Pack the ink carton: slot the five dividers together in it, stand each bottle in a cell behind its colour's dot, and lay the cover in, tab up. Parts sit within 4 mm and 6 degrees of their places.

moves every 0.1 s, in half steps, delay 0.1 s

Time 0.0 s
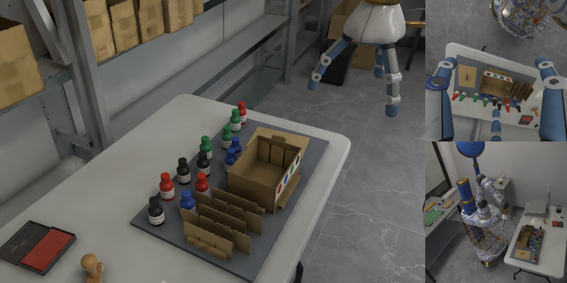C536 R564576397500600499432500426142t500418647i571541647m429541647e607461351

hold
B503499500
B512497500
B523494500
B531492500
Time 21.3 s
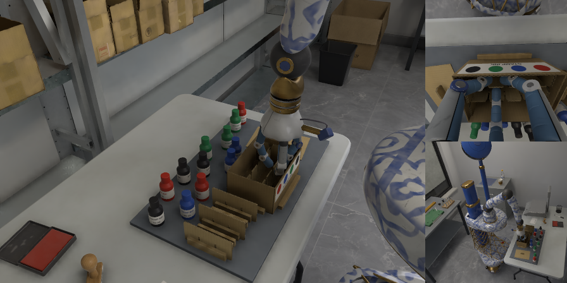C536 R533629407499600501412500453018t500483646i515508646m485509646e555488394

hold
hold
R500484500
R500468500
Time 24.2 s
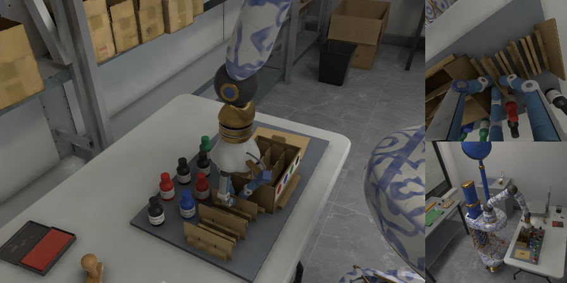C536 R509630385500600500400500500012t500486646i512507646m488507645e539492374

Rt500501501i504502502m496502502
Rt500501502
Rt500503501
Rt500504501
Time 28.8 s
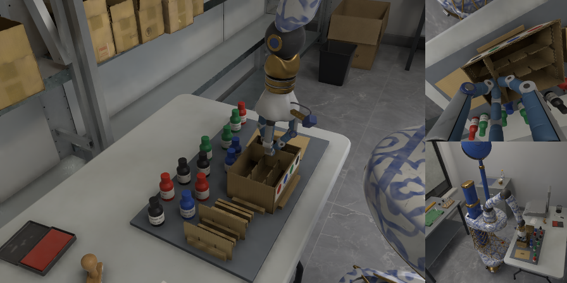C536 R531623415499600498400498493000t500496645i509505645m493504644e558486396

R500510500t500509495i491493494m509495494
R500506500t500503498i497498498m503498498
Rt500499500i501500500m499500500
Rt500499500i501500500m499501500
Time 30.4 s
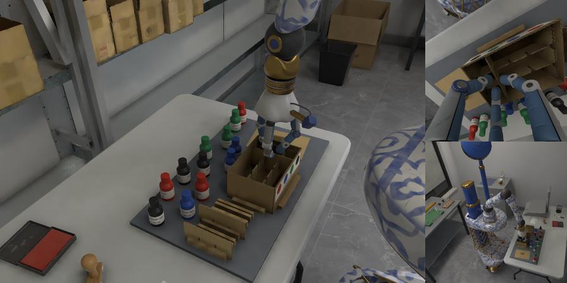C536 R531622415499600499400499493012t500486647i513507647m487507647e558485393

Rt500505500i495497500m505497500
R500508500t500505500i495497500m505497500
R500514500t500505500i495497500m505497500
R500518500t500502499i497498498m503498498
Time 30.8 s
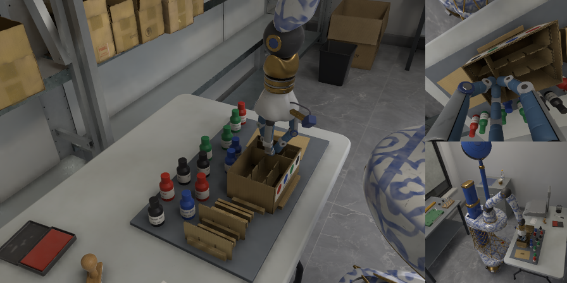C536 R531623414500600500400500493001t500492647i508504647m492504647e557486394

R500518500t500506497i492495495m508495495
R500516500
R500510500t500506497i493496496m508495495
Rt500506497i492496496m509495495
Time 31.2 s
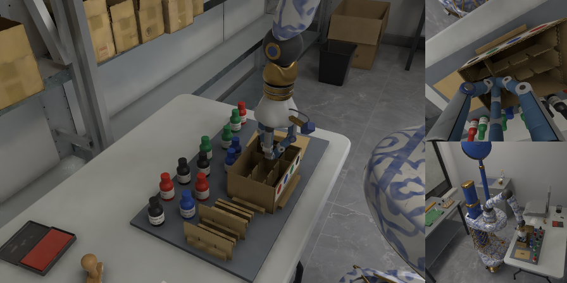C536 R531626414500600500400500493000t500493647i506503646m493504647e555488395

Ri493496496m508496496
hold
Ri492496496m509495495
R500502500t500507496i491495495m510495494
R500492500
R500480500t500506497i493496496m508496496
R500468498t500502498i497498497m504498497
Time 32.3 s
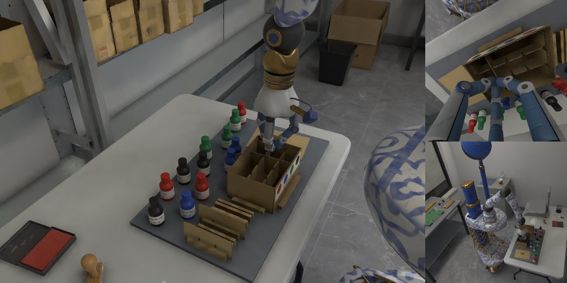C536 R530618412500600500401500487008t500487646i510506646m490506646e559482390

R465490451500466500500t500498500e482494467
R458496441500464500500i501501500
R456500437498464500500
R456504437498466500500
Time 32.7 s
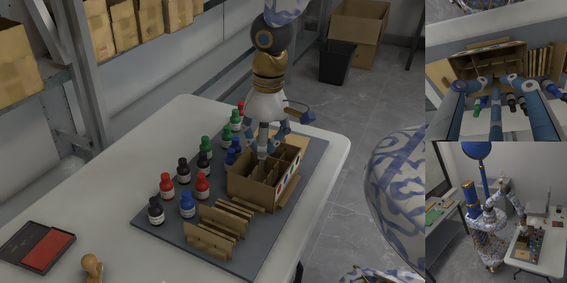C536 R522616401500600500408500461016t500484646i514508647m486508647e554481383

R456506437500466500500
R456510437500464500500
R456514439500464502500
R458518439500466502500
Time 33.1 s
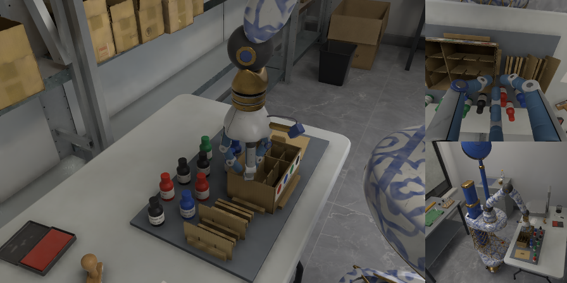C536 R512618388501600500422500438016t500484646i514508647m486508647e548484377

R458520441500466500500
R463520448500464500500
R471518460500468502500
R482512473500476502500
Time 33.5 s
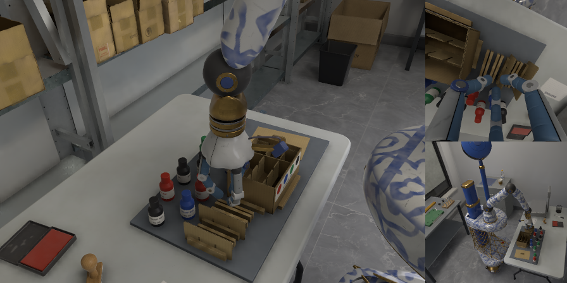C536 R503622376500600500441500419016t500484646i514508647m486508647e542489373

R490508482498484500500
R495504493500492500500
R498502500500498500500
hold
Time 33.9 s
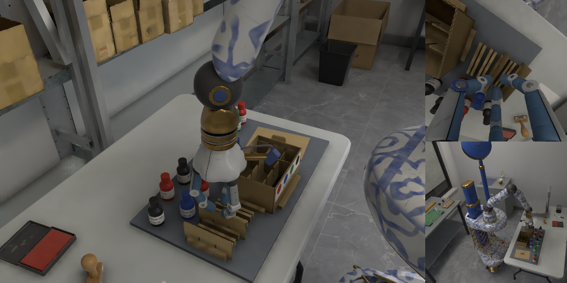C536 R501624373500600500450500414016t500484646i514508647m486508647e541490372

hold
hold
R500514500
R500526500t500502500i498499500m501499500
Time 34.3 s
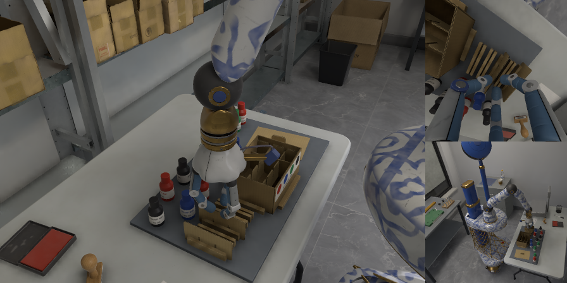C536 R501624373500600500450500414016t500484646i514508647m486508647e540491373

R500526500t500503499i495497498m505497498
R502518500t500502500i498499500m501500500
R502510500
hold
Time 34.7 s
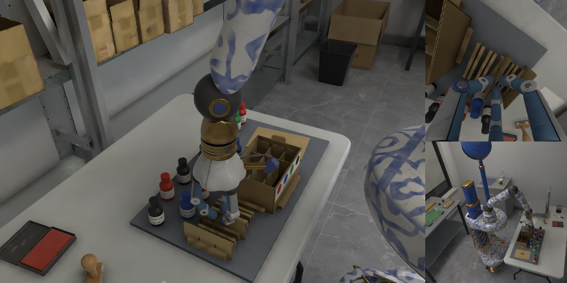C536 R501630373501600499450500414011t500486646i512507646m489507646e538494373

hold
Rt500502500i498499500m502499500
Rt500504500i496498500m504497500
Rt500504500i496498500
Rt500505500i495497500m504497500
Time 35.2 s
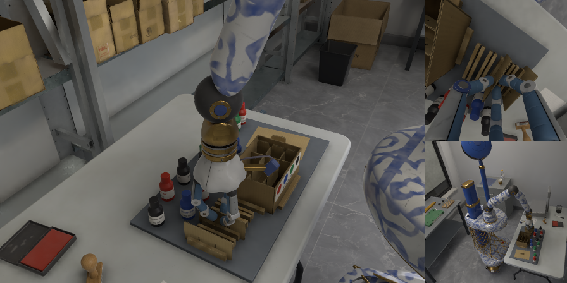C536 R501630373500600500450500414007t500488646i510506647m490506647e538494373

Rt500499500i495497500m505497500
Rt500499500i500499500m505497500
Rt500504498i496497497m504497497
Rt500511495i490494493m508495494
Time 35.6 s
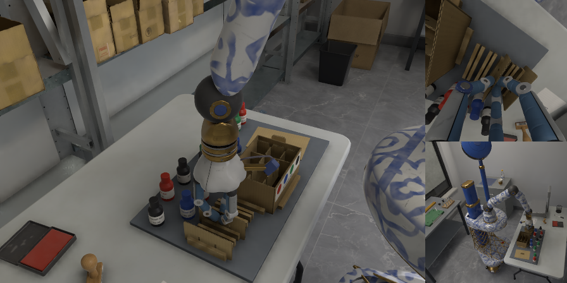C536 R501630373500600500450500414003t500488647i508504647m493504648e538494373

Rt500515493i484491489m514492489
Rt500514493i484490489m516490489
Rm515491489
R500498500
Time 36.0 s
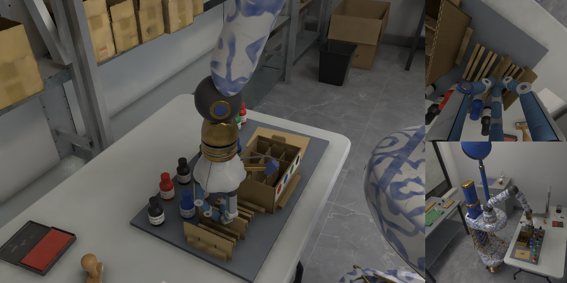C536 R501630373500600500450500414000t500491646i506504646m494504646e538494373

R500494500
R500476500
R500458500
R503446505500502500500
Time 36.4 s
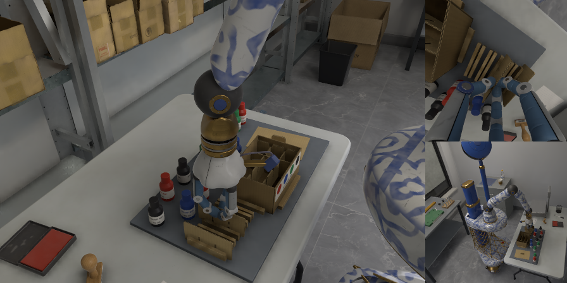C536 R501625373500600500450500414000t500491646i506504646m495504646e540490372

R508442513500506500500
R522448529500510500500
R537452550500512500500
R551460570500514500500
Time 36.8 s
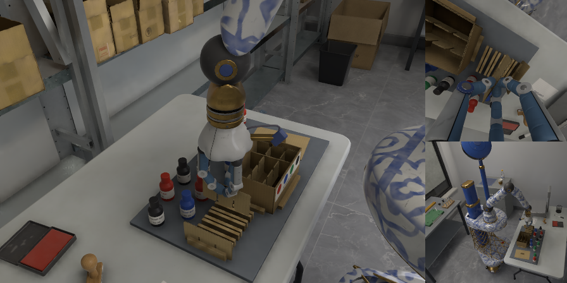C536 R506613379500600500444500417000t500491646i506504646m495504646e550481375

R559470581500514498500
R561482583498514498500
R558492577500514500500
R551500568500516500500
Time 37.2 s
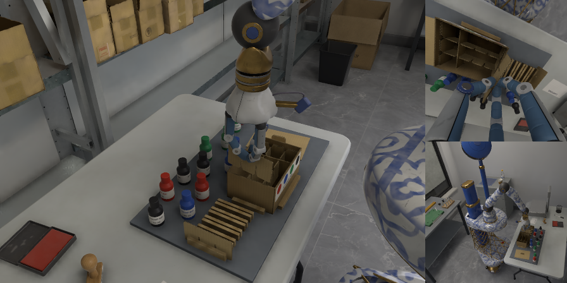C536 R519608397500600499435499424000t500491646i506504646m495504646e561477383

R539504554500514498500
R527504538500510498500
R517502523500506500500
R509502509502504500500
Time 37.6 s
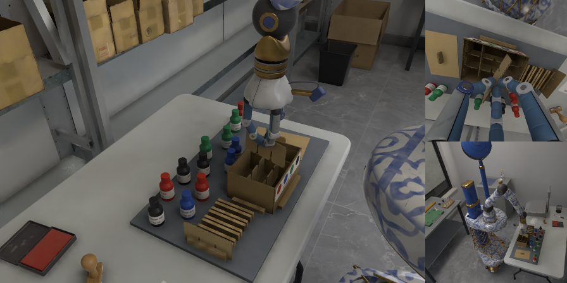C536 R526609405500600499429499429000t500491646i506504646m495504646e564477388

R502502502
hold
hold
hold
R500506500501500496500
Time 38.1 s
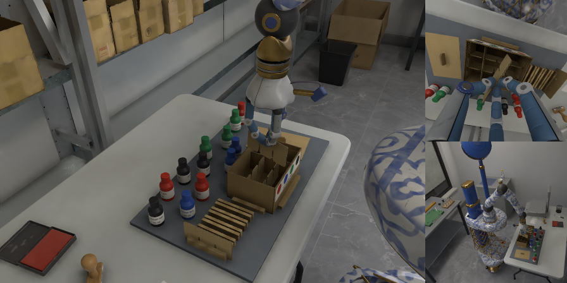C536 R526609406500600500428500430000t500491646i506504646m495504646e564477388

R500512502501500494500
R500516500501498496500
R500514500500494498500
R500512500500482500500
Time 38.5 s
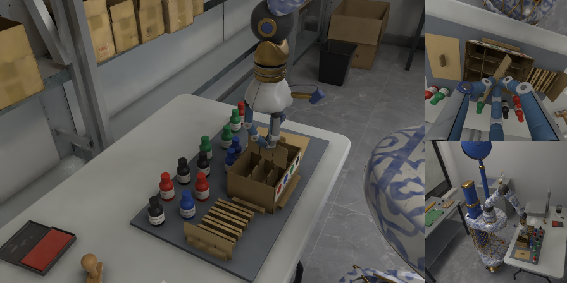C536 R526612406503600500429502429000t500491646i506504646m495504646e561479388

R500512500500472500500
R500512500500470500500
R500514500500472500500
R500522500500482500500
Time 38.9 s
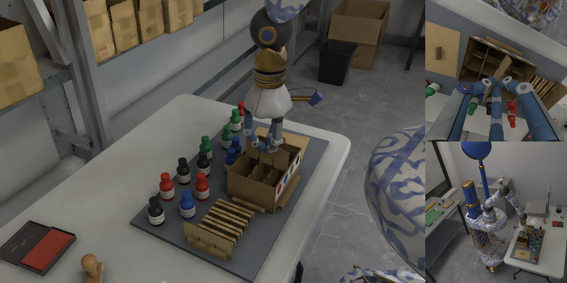C536 R526615406503600500443502418000t500491646i506504646m495504646e560481390

R500528500
R500530500
R502530500
R502526498
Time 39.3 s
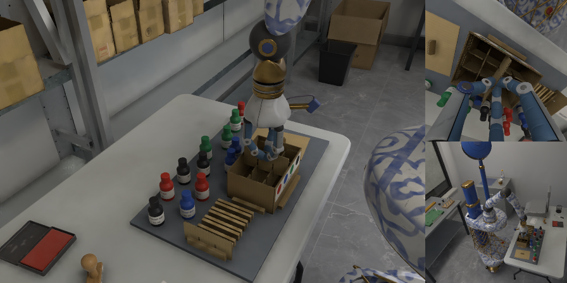C536 R526621406503600501449502414000t500491646i506504646m495504646e556485393

R500520498
R500514500
R500510500t500510495i488493493m511493493
Rt500503499i496497498m504497498
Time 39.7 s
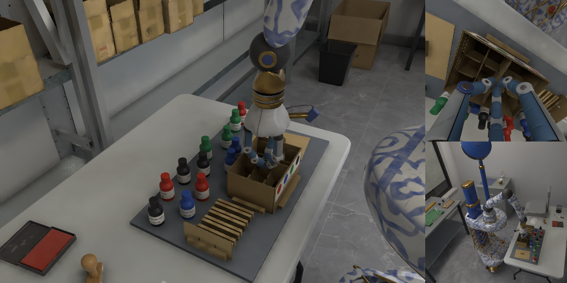C536 R526625406503600501449502414000t500491646i506504646m495504646e554488393

Rt500499500i501500500m499500500
Rt500499500i501500500m499501500
Rt500499499i502501499m499501499
Rt500498499m498501499
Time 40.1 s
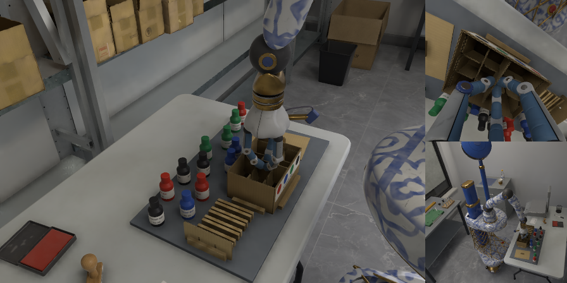C536 R526626406503600501449502414003t500489647i507505647m493506646e554488393

Rt500495500i506503500m495503500
Rt500493500i507503500m493503500
R500500500t500496501m494502501
Rt500499500i503501501
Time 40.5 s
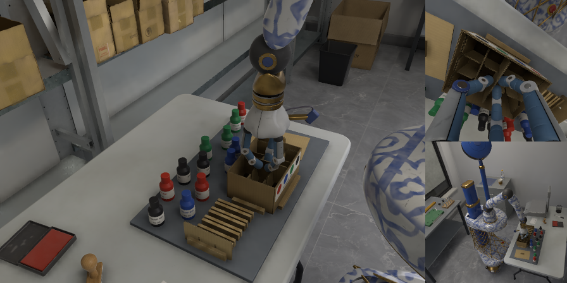C536 R526626406503600501449502414015t500483646i513508646m488508646e554488393

R500498500
R500490500m498501501
R500482500t500503500i498499500m501499501
R502482502499500504500t500505500i495497500m504497500
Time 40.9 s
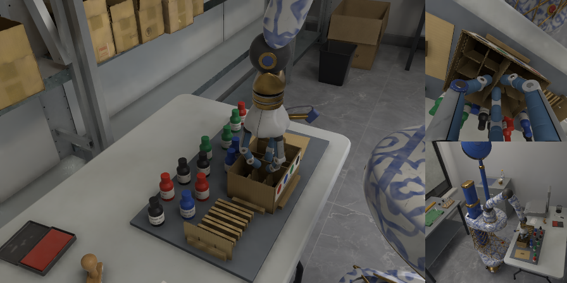C536 R526624406503600501449502414017t500483647i515508647m486509647e555486393

R504486503497500506500t500505500
R502490500t500505500i495497500m505497500
R500498500t500505500i495497500m505497500
R500506500t500505500i495497500m505497500
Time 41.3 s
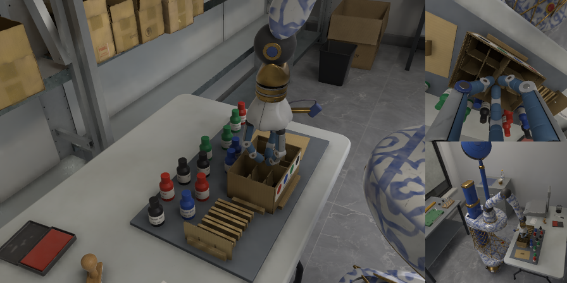C536 R526621406500600500449500414006t500489647i509505647m490505647e558485394

R500512500t500505500i495497500m505497500
R500518500t500502499i497498498m503498498
R500520500t500506497i492495495m508495495
R500516500
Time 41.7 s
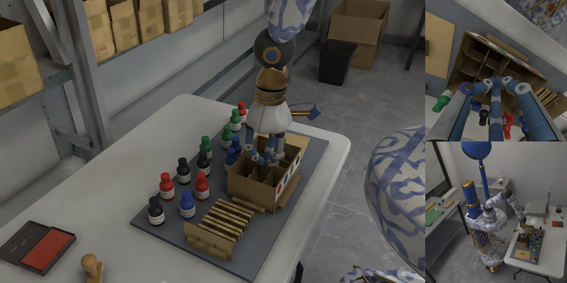C536 R527625406500600500449500414000t500493647i507504647m493504647e556487395

R500510500t500506497i492495495m509495495
hold
hold
R500492500t500507497i491495495m509495495
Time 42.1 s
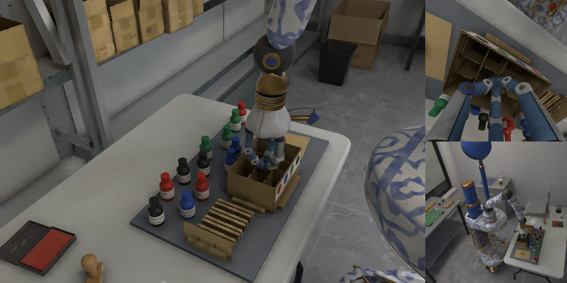C536 R526626406500600500449500414000t500493646i506503647m494504647e555488395

R500478500m510494495
R500468500t500503497i495497496m506497496
R498464498t500496499i502501498m498501498e516476484
R490470486t500491500i508504500m493504500
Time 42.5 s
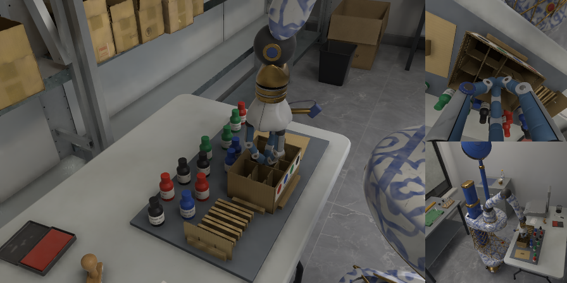C536 R526620406500600500449500414000t500492646i507504646m493504646e559484393

R480480471i508505500m492505500
R466490453i506504501m494504501
R455498435t500498500
R448504426
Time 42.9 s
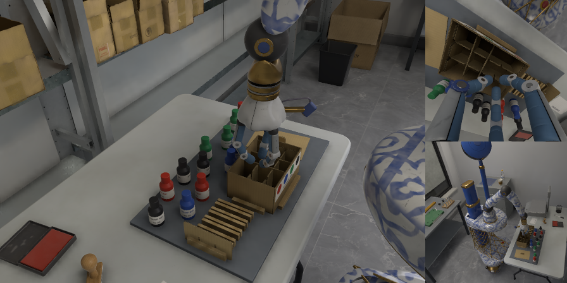C536 R519617396500600500449500414016t500484647i514508646m486508647e555482386

R447508422
R445512419
R445514421
R445516421
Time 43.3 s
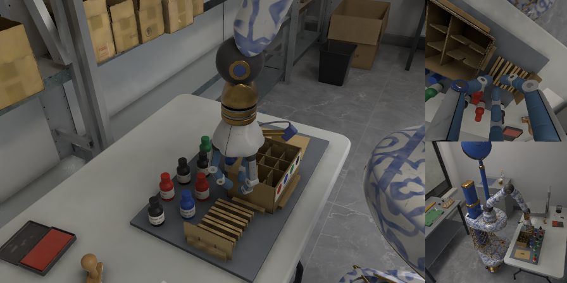C536 R507620378501600500449500414016t500484646i514508646m486508647e546486375

R448516424
R457514435
R465512449
R475508466
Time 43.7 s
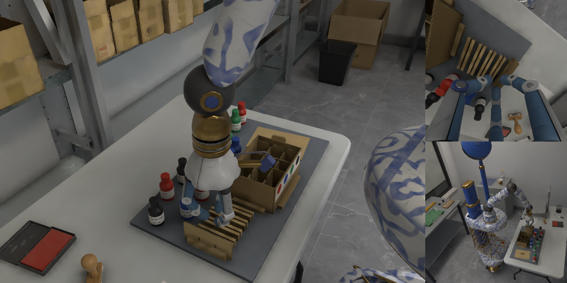C536 R497623364501600500449501414016t500484646i514508646m486508647e539491366

R485506480
R493502491
hold
hold
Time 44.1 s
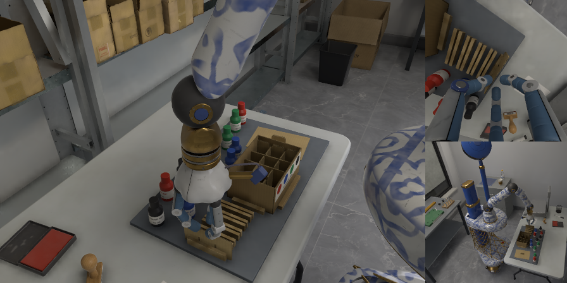C536 R495624361501600500449500414016t500484646i514508646m486508647e537492365

R500514500
R500528498t500502500i499499500m501499500
R500528500t500503499i496497498m505497498
R500518500t500501500i499499500m501499500
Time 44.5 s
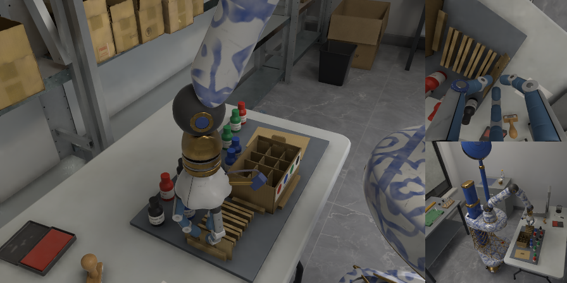C536 R495628361501600500449500414014t500485646i513507646m487507646e535495365

R500510500t500503499i495497498m505497498
R500502500t500500501i501501501m499501501
hold
Rt500501501i500500501m500500501
Rt500505500i497498501m503498501
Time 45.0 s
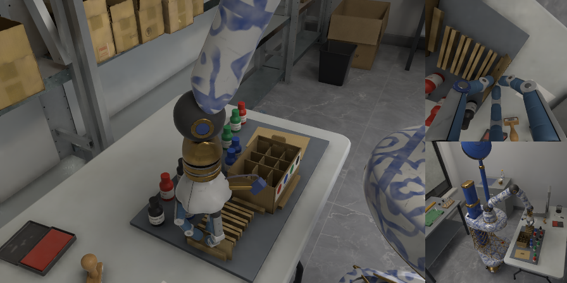C536 R495630361500600500449500414011t500486647i512507646m488507646e534496365

Rt500506500m504497500
Rt500506500i496498500m505497500
Rt500500499i499500499m506497499
Rt500503499i498498499m502498499
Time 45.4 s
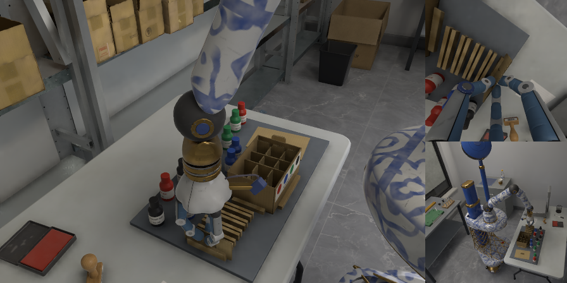C536 R495630361500600500449500414004t500490648i509506647m491506648e534496365

Rt500508496i492495496m507495495
Rt500513493i487491492m511492491
Rt500515492i484490490m515489489
R500498500i486490490
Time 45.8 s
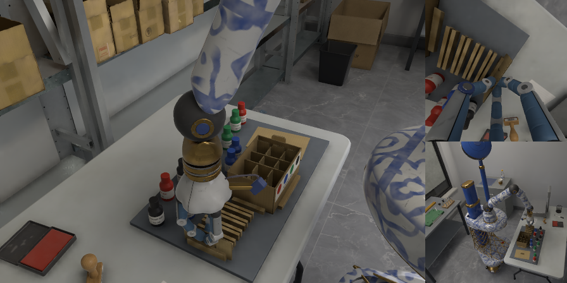C536 R495630361501600500449500414000t500491647i506505646m494505646e534496365

R500496500m513489490
R500488500i488490491
R500480500
R500470500
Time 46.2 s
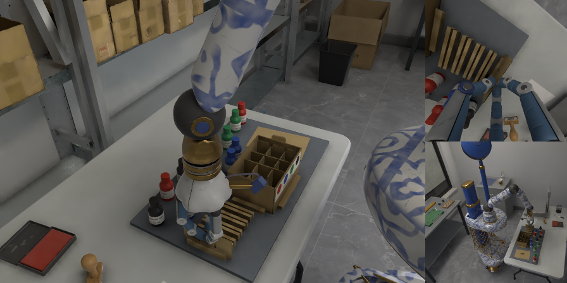C536 R495628361500600500449500414000t500492647i506505646m494505646e536494365

R501464504
R512462516500504500500
R522460529498508500500
R535460549498512500500
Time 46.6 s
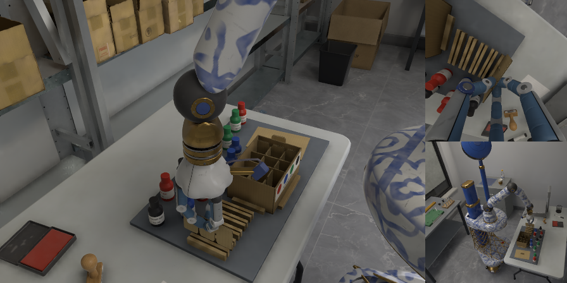C536 R496620363500600500447500415000t500492647i506505646m494505646e541488367

R549462568500512500500
R556466577500512500500t500514492i489489491m512488490
R557470579500514498500
R557476581500514498500i486491490m515491490e542474528
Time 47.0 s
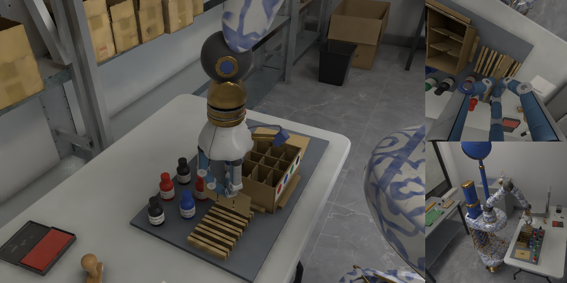C536 R507612378499600499440499420000t500491647i506504646m494504646e552480375

R556484577500512498500e538482528
R547492567500512498500
R537498554502512500500
R527502536502510500500
